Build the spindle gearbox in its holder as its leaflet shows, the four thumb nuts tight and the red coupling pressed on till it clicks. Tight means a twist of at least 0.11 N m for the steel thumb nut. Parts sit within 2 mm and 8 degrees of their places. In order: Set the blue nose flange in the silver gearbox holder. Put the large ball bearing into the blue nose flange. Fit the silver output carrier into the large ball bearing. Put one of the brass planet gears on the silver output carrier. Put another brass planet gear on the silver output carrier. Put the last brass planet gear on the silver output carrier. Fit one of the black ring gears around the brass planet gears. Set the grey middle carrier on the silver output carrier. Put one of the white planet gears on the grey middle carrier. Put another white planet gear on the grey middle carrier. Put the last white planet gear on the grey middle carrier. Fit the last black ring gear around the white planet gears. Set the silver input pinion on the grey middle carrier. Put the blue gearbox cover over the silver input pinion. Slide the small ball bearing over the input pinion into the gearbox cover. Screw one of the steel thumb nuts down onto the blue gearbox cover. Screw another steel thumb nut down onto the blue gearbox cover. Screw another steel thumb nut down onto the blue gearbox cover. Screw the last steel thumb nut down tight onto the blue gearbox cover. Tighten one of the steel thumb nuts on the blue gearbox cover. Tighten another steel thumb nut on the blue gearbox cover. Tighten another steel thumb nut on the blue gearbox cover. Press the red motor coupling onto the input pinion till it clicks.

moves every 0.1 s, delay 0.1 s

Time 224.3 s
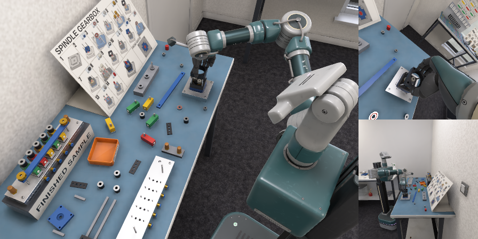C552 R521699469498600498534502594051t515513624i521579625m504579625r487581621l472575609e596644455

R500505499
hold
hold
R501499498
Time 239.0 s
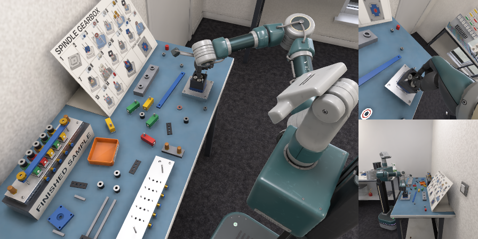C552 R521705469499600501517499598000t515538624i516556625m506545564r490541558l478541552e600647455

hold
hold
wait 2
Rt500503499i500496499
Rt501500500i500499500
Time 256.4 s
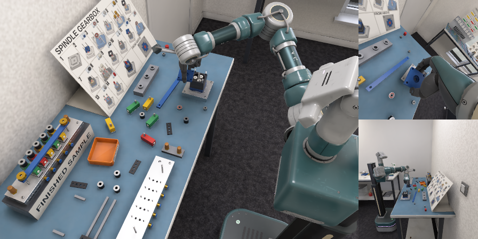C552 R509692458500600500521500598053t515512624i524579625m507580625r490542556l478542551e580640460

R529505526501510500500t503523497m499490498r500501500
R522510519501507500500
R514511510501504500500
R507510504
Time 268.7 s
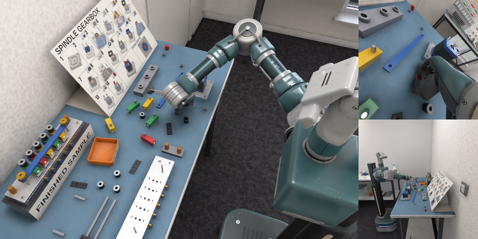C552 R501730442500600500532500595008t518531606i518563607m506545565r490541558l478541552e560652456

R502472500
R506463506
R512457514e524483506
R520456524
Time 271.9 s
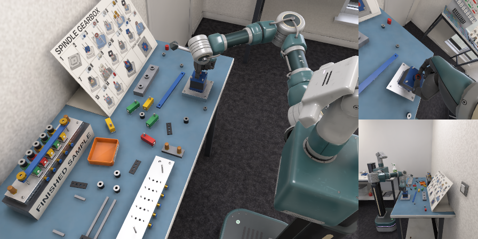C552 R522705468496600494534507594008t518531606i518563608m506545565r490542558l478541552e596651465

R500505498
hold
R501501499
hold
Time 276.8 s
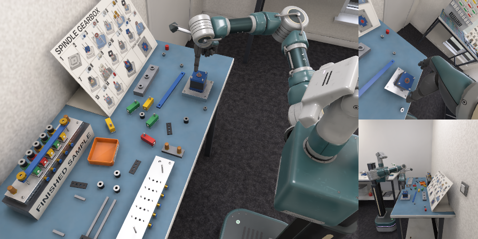C552 R522686468496600494534507594096t516490624i521603625m506601626r490540566l478540559e596646464

hold
B501500503
B502499511
B505497523
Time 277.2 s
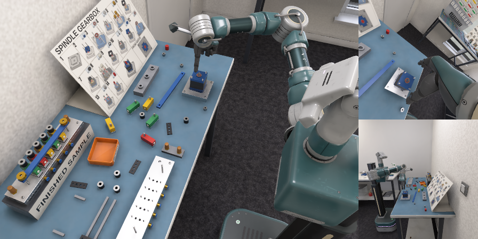C552 R521686468496600494534507594096t515488623i523605624m506607625r490540566l478540559e596646464

B507496536
B510495547
B512494558
B514493567
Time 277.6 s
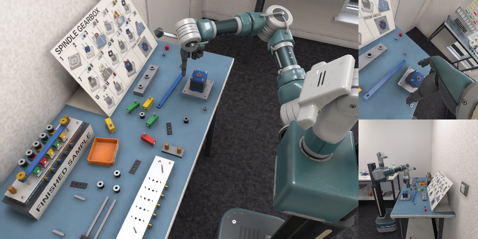C552 R506686462496600493524507597096t515488623i523605624m506607625r490540566l478540559e583646465

B515492575
B516492580
B517491583
B518491584
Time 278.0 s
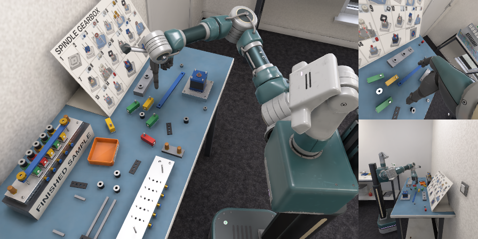C552 R477686444498600493503507600096t515488623i523605624m506607625r490540566l478540559e553646464

B518491584
B517492582
B516492578
B514493571
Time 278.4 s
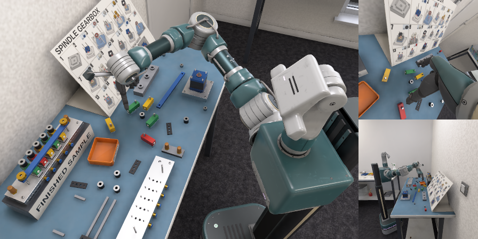C552 R450686419500600493480507598096t515488623i523605624m506607625r490540566l478540559e519646455

B513493563
B511494553
B509495543
B506497531
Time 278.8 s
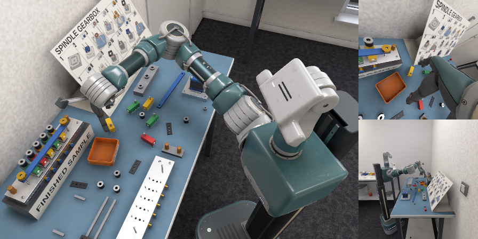C552 R435686396501600493464507593096t515488623i523605624m506607625r490540566l478540559e495646443

B503498518
hold
hold
hold
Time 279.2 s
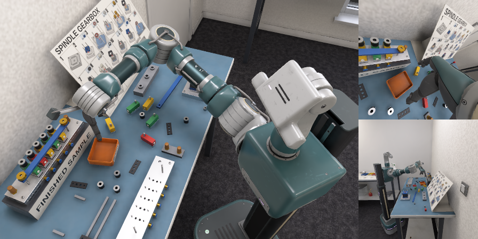C552 R432686390501600493460507591096t515488623i523605624m506607625r490540566l478540559e488646438

hold
hold
R500499499499507500500t500504501i500496501m500495500
R499499500497515501500t500510501i500490501m500490500
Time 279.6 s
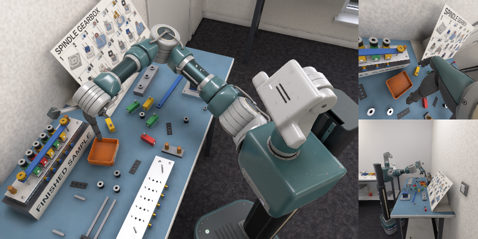C552 R432686390501600493460507592096t515488623i523605624m506606625r490540566l478540559e488646439

R498499499495523502500t500512501i500488500m500488500e496493493
R497499499494530502500t500513500i500489500m500488500
R497498499491537504500t500512500i500489500m500488500e497490492
R498498499489543506500t500513500i500488500m500488500
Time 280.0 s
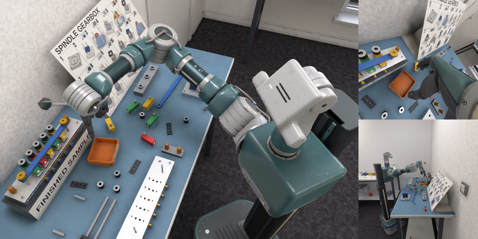C552 R430686390495599486493514599073t515503624i523590625m506591625r490540566l478540559e486643436

R500496499488546508500t500514500i500489500m500488500
R501497499489547508500t500512500i500488500m500488500
R500497498492547509500t500510500i500488500m500488500e499499498
R498497496495547507500t500509500i500493500m500489500
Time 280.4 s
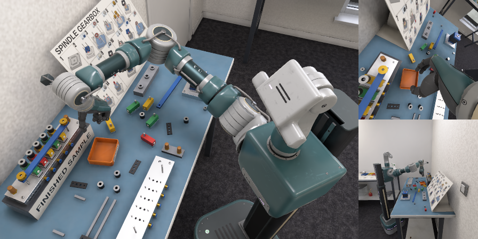C552 R428685389473594480549532581041t515519624i523575626m506576625r490540566l478540559e486643435

R496495495494546503500t500502500i500494500m500495500
R494496496491544498500t500503500m500497500
R491495498489541496500i500498500
R490494498488540494500t500507499i500497499m500496499r500501498l501500498
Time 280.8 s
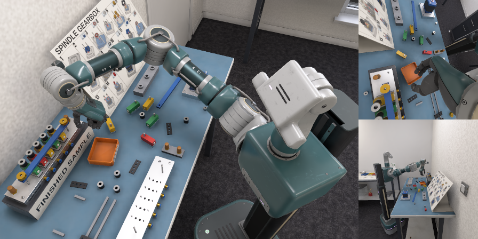C552 R425684388462592492586539534028t515524624i523567626m506568625r490540566l478540559e484642432

R488491497487540493500t500501500i500499500m500499500r500501500l500499500
R486491497488541492500t499500500i501500500e494500492
R481491498489542492500t500499500i500501500r500500501l500500501e494498490
R477491499490544492500i500501500
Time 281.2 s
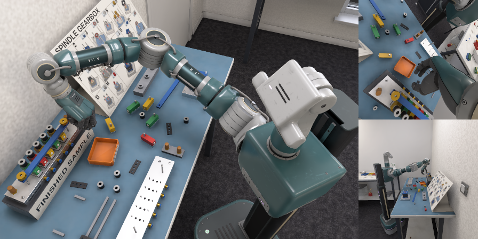C552 R420681388468595497592530476024t515527624i524566625m506566625r490541566l478539559e482642429

R474491501491545492500
R471492502490545493500
R469494505490545494500
R468495508491546495500
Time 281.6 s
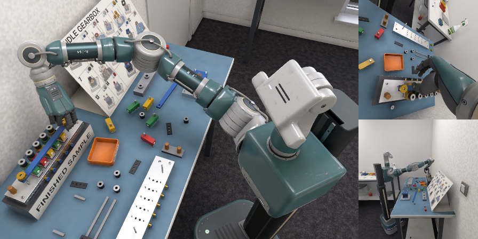C552 R409678388478598500563514423025t515527624i524567625m506566625r490541566l478539559e478643425

R467497511493547496500
R467498513494546497500
R469501515495543498500
R471504515497538499500
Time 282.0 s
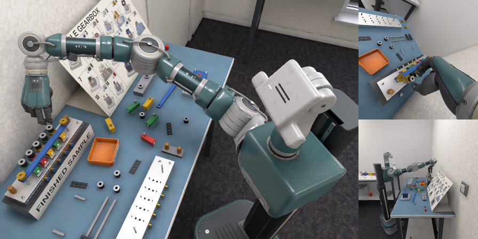C552 R395677393485599502505502400025t515527624i524567625m506566625r490541566l478539559e477644424

R473509513498530500500
R475514510499523500500
R481520507500515501500
R487523505501508501500
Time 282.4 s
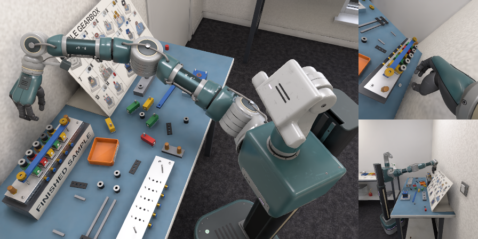C552 R384682398488599504465499406025t515527624i524567625m506566625r490541566l478539559e476646423

R492525504501504501500
R495526502
R497527501e498510498
R500527500
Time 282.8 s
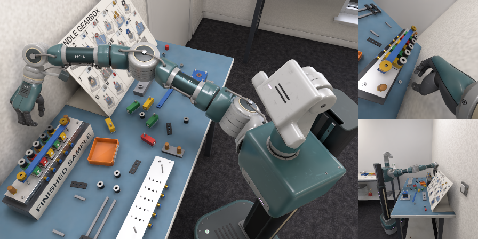C552 R380692400488599505460500408025t515527624i524567625m506566625r490541566l478539559e475650422

R501526500
R502526500500501500500
R501520499
R502513499
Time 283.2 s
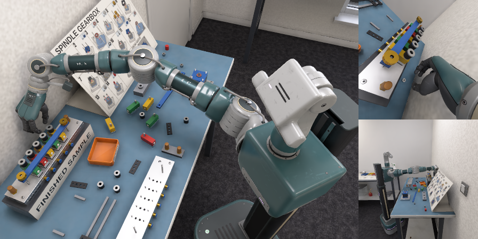C552 R380703400488599505460500408025t515527624i524567625m506566625r490541566l478539559e474654423

R502506499
hold
hold
hold
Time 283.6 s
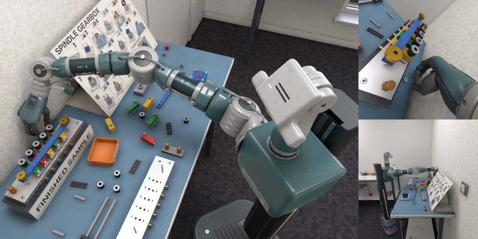C552 R379706400487599505460500408025t515527624i524567625m506566625r490541566l478539559e474656424

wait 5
R503499499
R504499499
hold
hold
hold
